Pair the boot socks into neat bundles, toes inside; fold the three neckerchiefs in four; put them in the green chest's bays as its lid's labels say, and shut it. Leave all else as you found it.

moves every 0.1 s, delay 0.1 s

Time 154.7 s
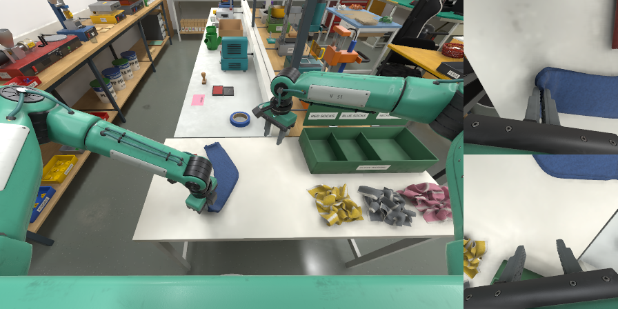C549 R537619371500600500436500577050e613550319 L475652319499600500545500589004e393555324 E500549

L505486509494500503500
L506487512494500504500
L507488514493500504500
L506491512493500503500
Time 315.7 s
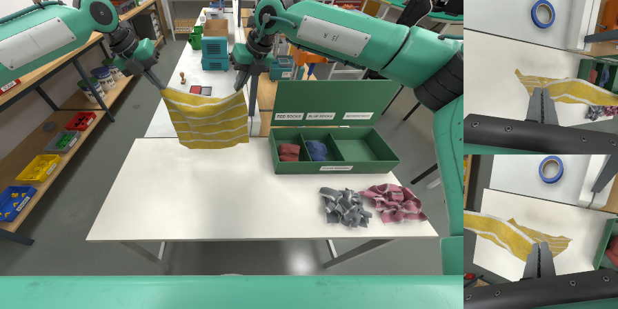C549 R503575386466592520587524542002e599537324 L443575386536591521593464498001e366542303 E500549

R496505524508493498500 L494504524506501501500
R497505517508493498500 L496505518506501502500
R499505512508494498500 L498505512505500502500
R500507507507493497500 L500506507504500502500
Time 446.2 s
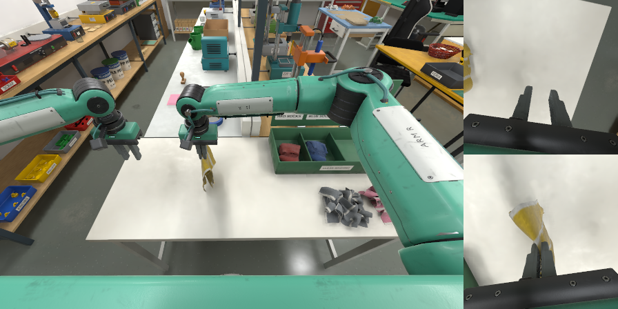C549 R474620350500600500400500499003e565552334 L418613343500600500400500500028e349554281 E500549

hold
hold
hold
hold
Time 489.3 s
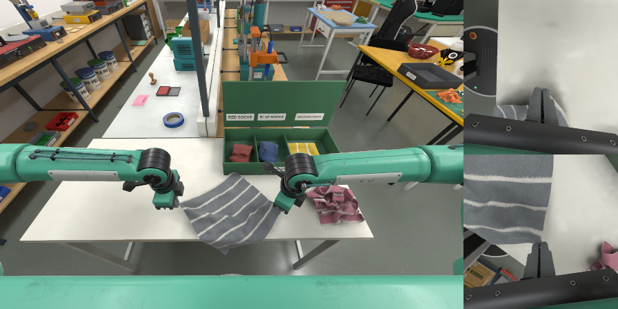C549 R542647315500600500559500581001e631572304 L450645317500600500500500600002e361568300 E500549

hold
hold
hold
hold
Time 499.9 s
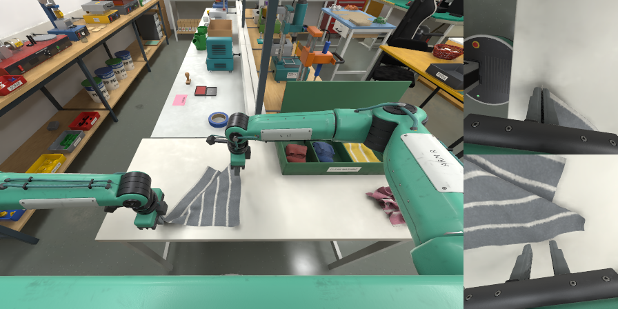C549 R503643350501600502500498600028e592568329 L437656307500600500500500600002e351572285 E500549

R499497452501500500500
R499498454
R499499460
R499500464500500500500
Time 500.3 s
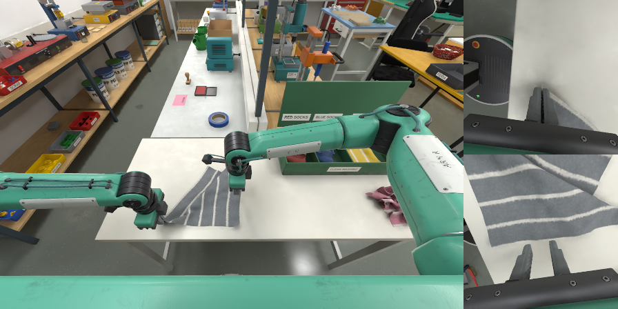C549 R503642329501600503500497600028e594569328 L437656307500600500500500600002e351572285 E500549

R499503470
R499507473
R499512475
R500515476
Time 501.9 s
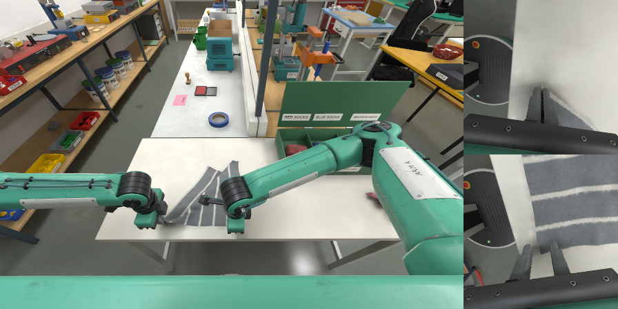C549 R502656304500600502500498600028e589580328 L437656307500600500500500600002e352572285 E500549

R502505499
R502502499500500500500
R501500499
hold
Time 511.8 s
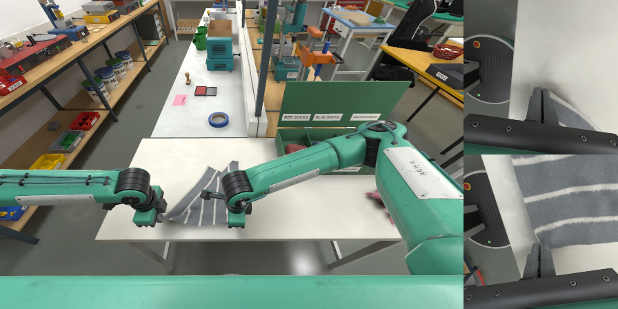C549 R502653308500600501500499600002e591579327 L437652307500600500500500600002e351569286 E500549

R500492499 L501495499
R501495499 L501497499
L501499499501500500500
L501499499
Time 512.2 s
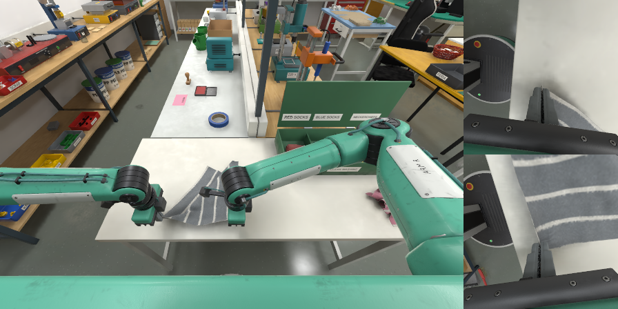C549 R502651307500600500500500600002e591578327 L438651308500600500500500600002e351569285 E500549

hold
hold
R501497501 L501497501
R501493503 L501493502
R502488505 L501488504
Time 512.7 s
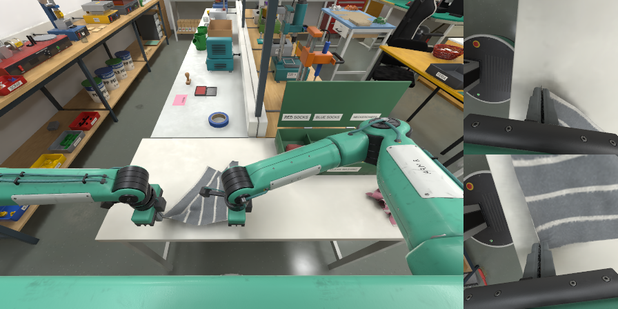C549 R502650308500600500500500600002e591577328 L438650308500600500500500600002e351568285 E500549

R502484506 L501483507
R502479508 L502478509
R502475510 L501476509499500501500
R502472510 L501473510
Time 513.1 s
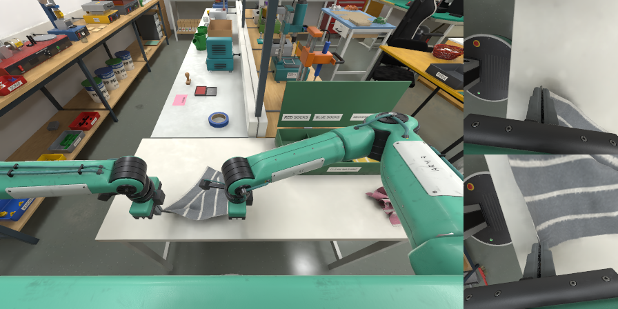C549 R502643311500600500500500600002e593572328 L438642312500600500500500600002e351565286 E500549

R502471510 L501472509
R502470509 L502470509e502485504
R502470507500500499500 L502470507e502484504
R502471505 L501471505
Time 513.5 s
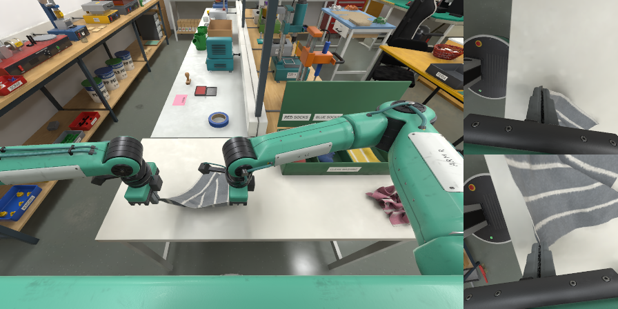C549 R503630316500600500500500600002e594564328 L438630316500600500500500600002e351559287 E500549

R502472503 L501473502
R502473501 L501474500
R502473499e502482499 L501473499e500496500
R502472499 L501471499e501488500
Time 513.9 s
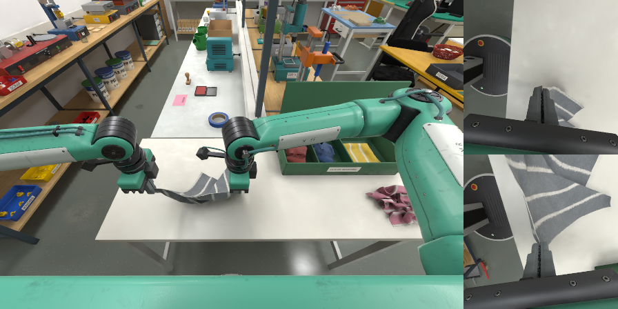C549 R503618318500600500500500600002e595557328 L438618317500600500500500600002e351555286 E500549

R502469499 L501469498
R502467499 L502467498
R502467498 L502467499
R502467499 L501467499500500501500
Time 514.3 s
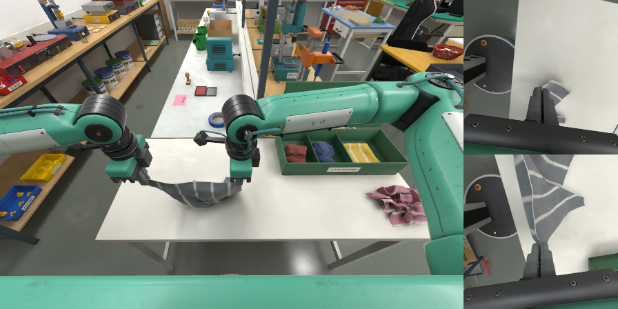C549 R504605318500600500501500600002e596548327 L438605317500600500500500600002e351549286 E500549

R501467499 L501468499
R501468499 L501468499
R501470498 L501469499e502486500
R502472498 L501472498e503486500
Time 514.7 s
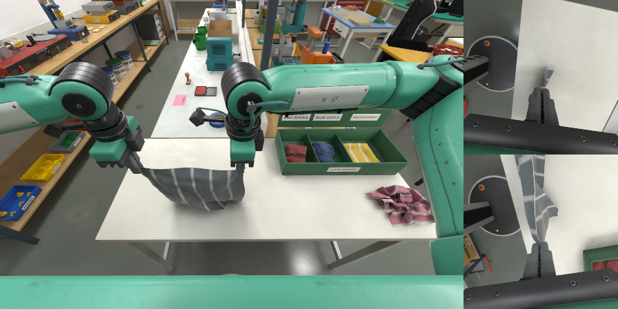C549 R504593318500600500501500600002e596543327 L438593318500600500500500600002e352545286 E500549

R502474498 L502475498
R502478499 L502478499
R501483499 L501482499
R501488499 L501487499
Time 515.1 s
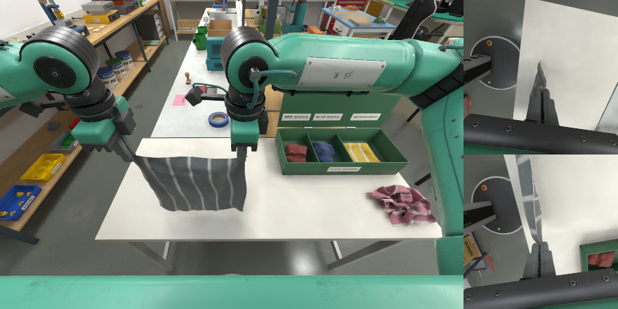C549 R504581318500600500501500600002e596537326 L439581318500600500500500600002e353539286 E500549

R501492499 L501492499
R501496499 L501496499
hold
hold
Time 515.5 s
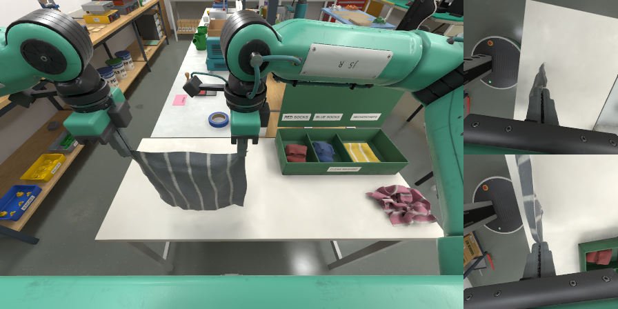C549 R504578318500600500501500600002e595535325 L439578318500600500500500600002e353538286 E500549

hold
hold
hold
hold
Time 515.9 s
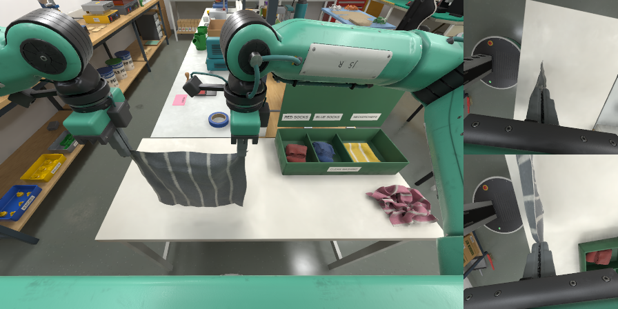C549 R504578318500600500501500600002e595535325 L439578318500600500500500600002e353538286 E500549

hold
hold
hold
hold
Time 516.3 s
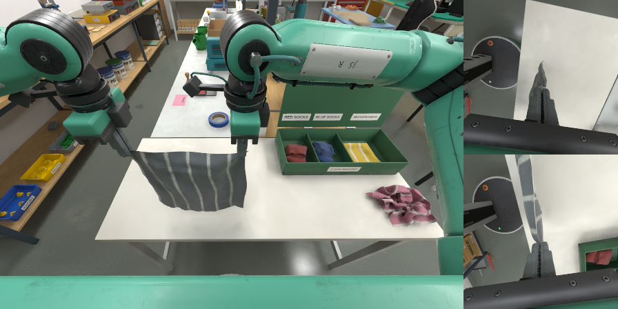C549 R504578318500600500501500600002e595535325 L439578318500600500500500600002e353538286 E500549

hold
hold
hold
hold
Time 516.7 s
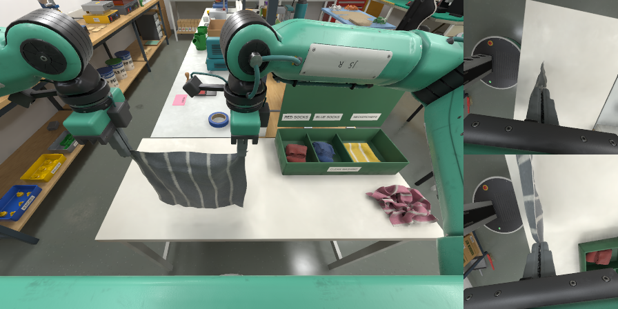C549 R504578318500600500501500600002e595535325 L439578318500600500500500600002e353538286 E500549

hold
hold
hold
hold
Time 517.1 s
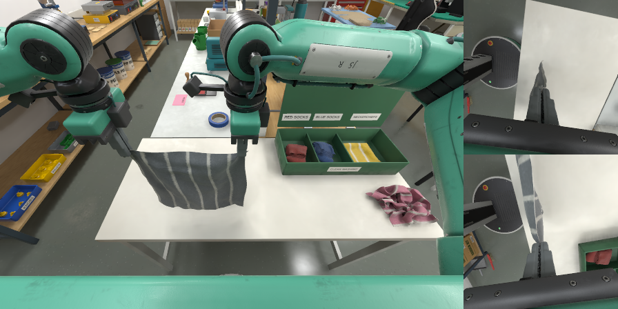C549 R504578318500600500501500600002e595535325 L439578318500600500500500600002e353538286 E500549

hold
hold
hold
hold
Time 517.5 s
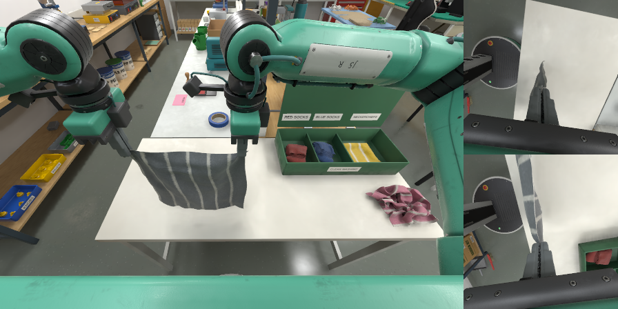C549 R504578318500600500501500600002e595535325 L439578318500600500500500600002e353538286 E500549

hold
hold
hold
hold
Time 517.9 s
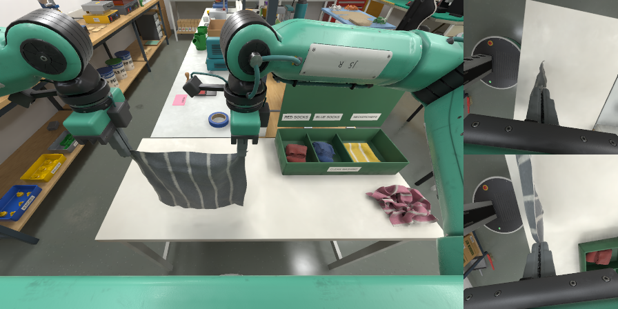C549 R504578318500600500501500600002e595535325 L439578318500600500500500600002e353538286 E500549

R502501499 L501501499
R502504500 L501504500
R501508501 L501508501
R501510503 L501510503
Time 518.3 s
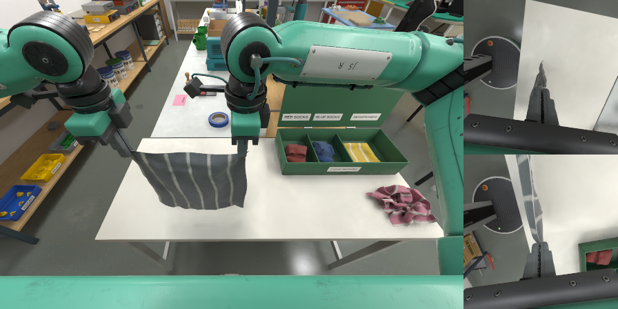C549 R504579318500600500501500600002e596535325 L439579318500600500500500600002e353539286 E500549

R501511504 L501511504
R501511505501499501500 L501512505
R501510507e503505500 L502511507
R501510511500500500500 L502509511
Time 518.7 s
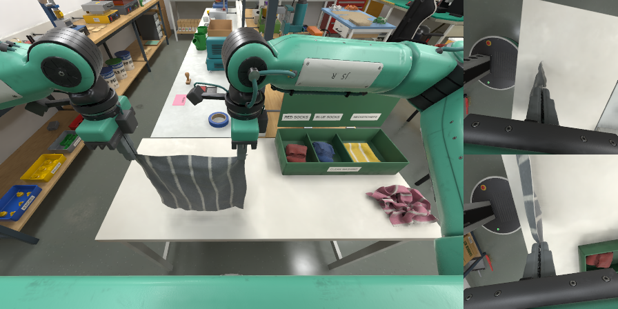C549 R504584320500600500500500600002e596539326 L438585320500600499500501600002e353541287 E500549

R501509517 L501508517
R501509521 L501508521e506502509
R501509525 L501508525e506502510
R501509526 L502508526e506504511
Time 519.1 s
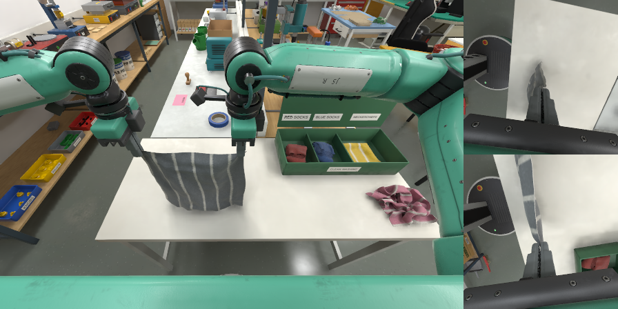C549 R504589329500600500500500600002e597542326 L439589329500600499500501600002e355543291 E500549

R501510526 L502510526e506504511
R501510525 L501510525
R501511524 L501510524
R501512523 L501511524
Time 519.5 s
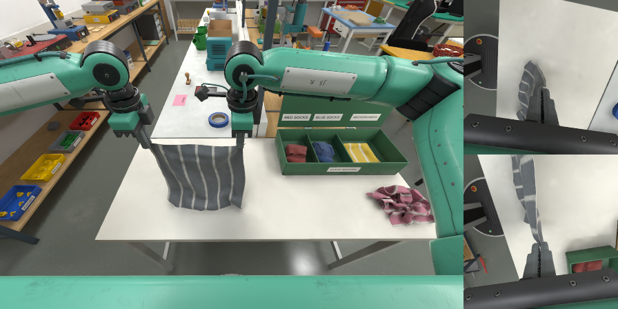C549 R504594340500600500500500600002e596546327 L439594340500600499500501600002e358545295 E500549

R501513523 L502512524501500499500
R501513524 L501513523
R501514524 L501514523
R501514523 L501514524
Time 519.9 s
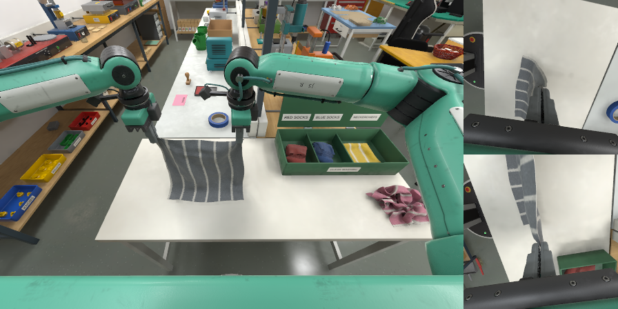C549 R504600351500600500500500600002e594550328 L439600351500600500500500600002e362548300 E500549

R501514523 L501514523e511503512
R501515523 L502514523
R500517522 L501515523
R500518524 L501517524
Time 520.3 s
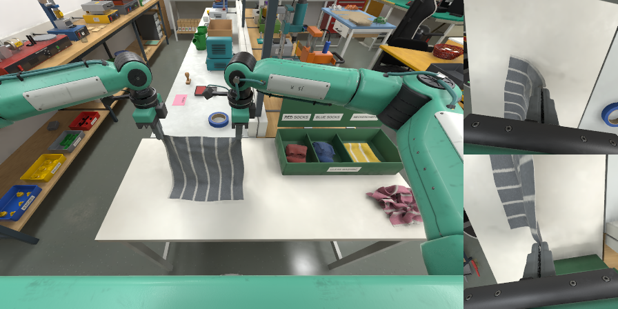C549 R504606360500600500500500600002e592552329 L439606360500600500500500600002e365549303 E500549

R501519525 L501519525
R501521526 L502521526
R501521525 L501521526
R501520524 L501520524
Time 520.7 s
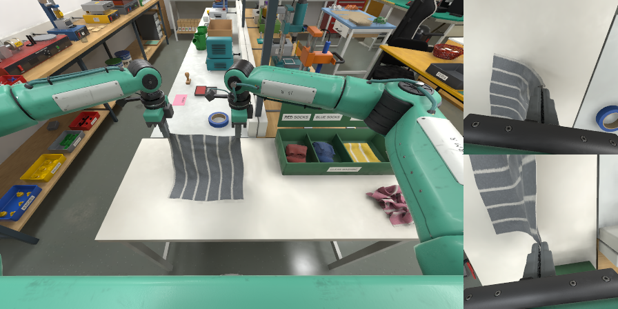C549 R504616373500600500500500600002e587558330 L439616373500600500500500600002e371554309 E500549

R500518521 L501518521
R501515518 L501515517e514505511
R501511512 L501510512
R501507507 L501505508
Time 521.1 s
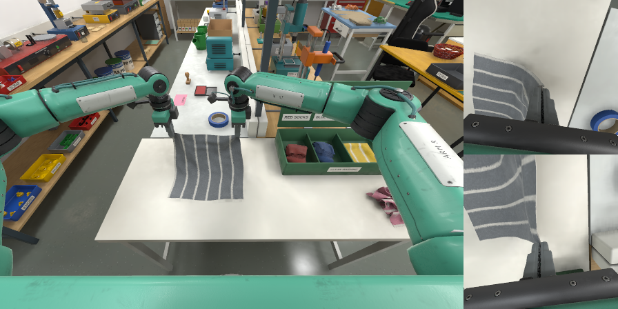C549 R504624382500600500500500600002e582562331 L439624381500600500500500600002e376557313 E500549

L501502503
hold
R501499499
hold
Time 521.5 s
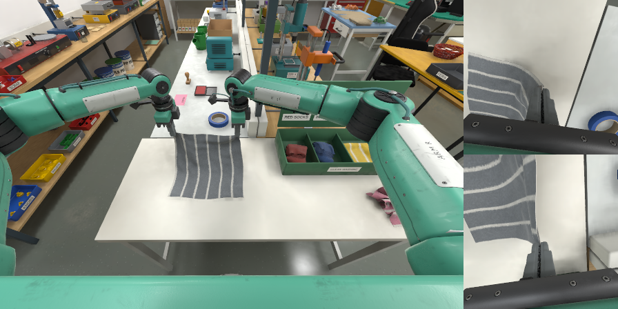C549 R504625383500600500500500600002e582563331 L439625383500600500500500600002e377557314 E500549

R501499499
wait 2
R502502498 L501502498
R502506498500500501500 L502506497499500500500
R503510497 L503511496
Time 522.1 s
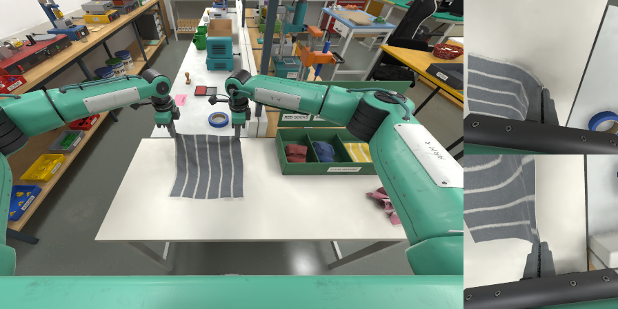C549 R505627383500600500500500600002e582563331 L439627383500600500500500600002e377558314 E500549

R504511496 L503513496
R504510494 L503512495
R503507492 L502508493500499500500
R502500489501500500500 L501500488501499500500
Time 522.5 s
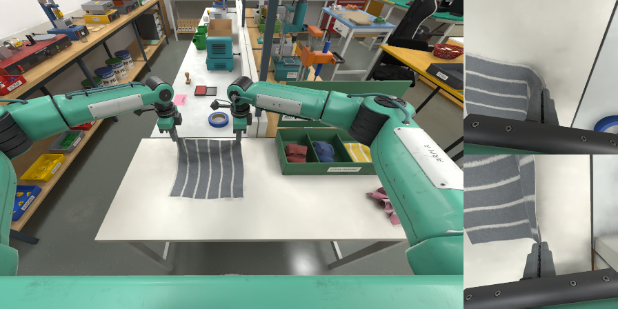C549 R506631381500600500500500600002e584566330 L440632381500600499500501600002e377561314 E500549

R501494484503500500500 L500494484503500500500
R501491479504500500500 L501491479504500500500
R501492476504500500500 L501492475504500500500
R501496474505500500500 L501496474504500500500e486497488
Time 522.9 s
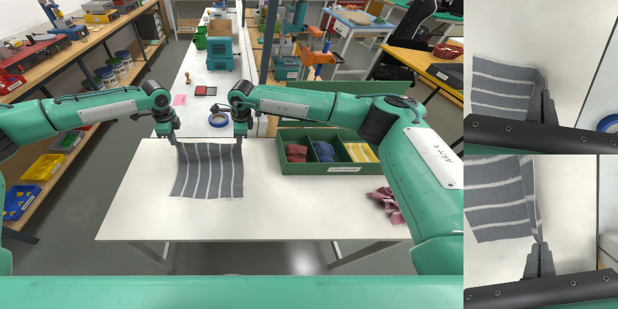C549 R506629374500600505500495600002e588564330 L440630374500600504499496600002e372560310 E500549

R501501474506501500500 L500500474505500500500e485496487
R500504473506500500500e509499497 L500504473507500500500
R501506473506500500500e509498497 L501506474507500500500
R500508475507500501500 L501509475507500500500
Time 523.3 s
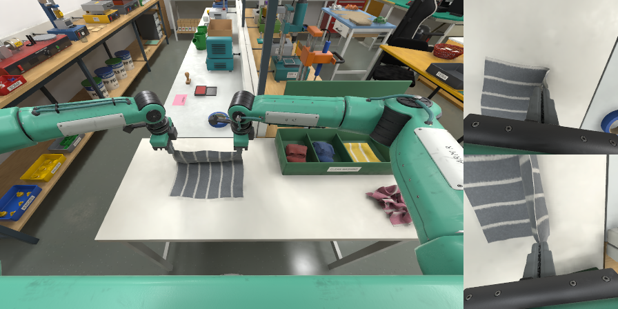C549 R506630362500599515500485599002e595563328 L440631362500599514500486599002e364559303 E500549

R501513477507500500500 L500513477507500500500
R501515480506500500500 L500515480507500500500
R501520480506500500500 L501519480506500500500
R501521481507500500500 L501520481507500500500
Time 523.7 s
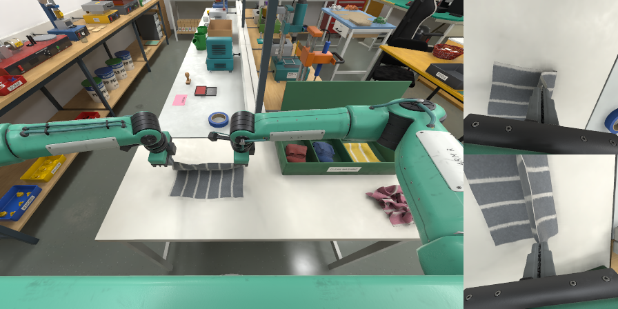C549 R506637353499597525500475597002e597566327 L440638353500597524500476597002e359562298 E500549

R501519482507500500500 L501519482507500500500
R500517483506500500500 L501517483506500500500
R500515484506500500500 L501515484506500500500
R501514485506500500500 L501513485506500500500
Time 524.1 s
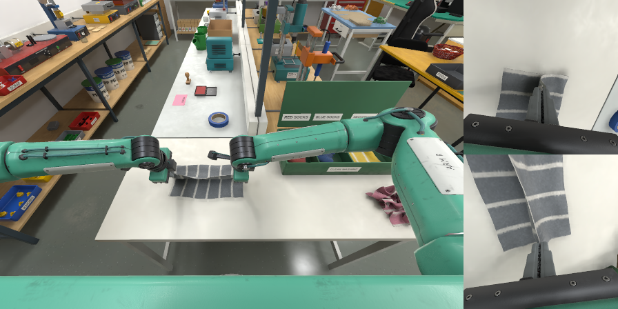C549 R506645346499594534500466594002e596571327 L440646346500594533500467594002e357568294 E500549

R501513486505500500500 L500512485506500500500
R501512486505500500500 L501512486506500500500
R500511486505500500500 L501511488505500500500
R501510487504500500500 L500510489504500500500
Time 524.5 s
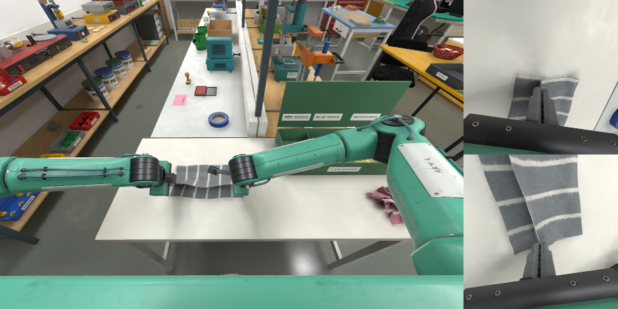C549 R506650340499591541500459591002e595576326 L440651341500591541500459591002e356572291 E500549

R502510487503500500500 L500510488503500500500
R502509487503500500500 L500509488503500500500
R502508487503500500500 L500507489503500500500
R502506490 L500505492
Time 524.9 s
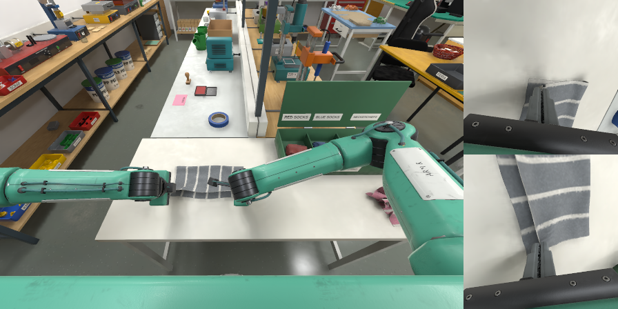C549 R506654336499589545500455589002e595579326 L440655336500590544500456590002e355575290 E500549

R501504493502500500500 L500504494502500500500
hold
hold
hold
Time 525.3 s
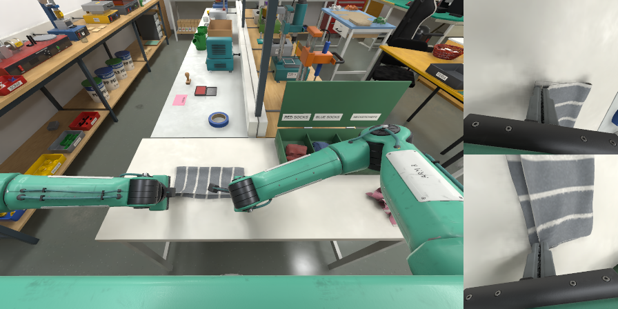C549 R506656334500588547500453588002e594582325 L439657334500589546500454589002e354576288 E500549

hold
R502500498 L500500498501500501500
R502500497501501500505 L499500496501500501510
R502500496 L500499496501500501506
R501499497500500500506 L501499497
R501499498 L501499497500500500504
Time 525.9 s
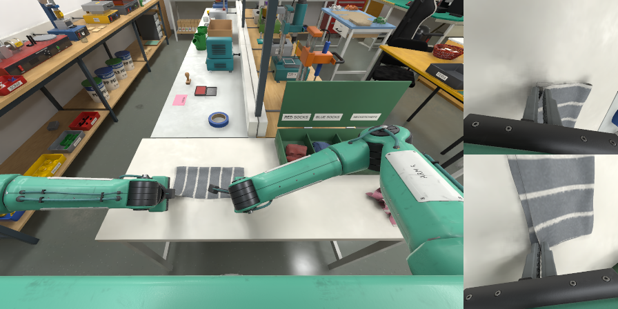C549 R507656333500588547501453588010e594582325 L439657334499588547500453588005e354577288 E500549

R501499498500500500504 L501499497500500500508
R501499497 L501498497
R500498496 L501498496
R500498494 L500499494
